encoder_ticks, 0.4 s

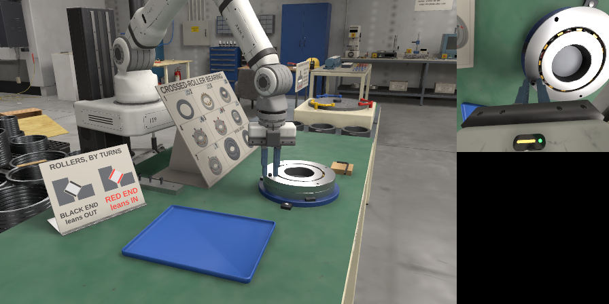R joints 9 49 95 0 36 -133, 628 -93 65, 0 0 -100, 83 56 0, 15. Torso joints 603. Base. Camera 1012 -834 389, -54 78 -31, 83 56 -1
2153,2610,3124,2046,2460,536,15,603,0,0,2048

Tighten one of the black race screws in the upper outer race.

2153,2610,3123,2046,2461,534,0,603,0,0,2048
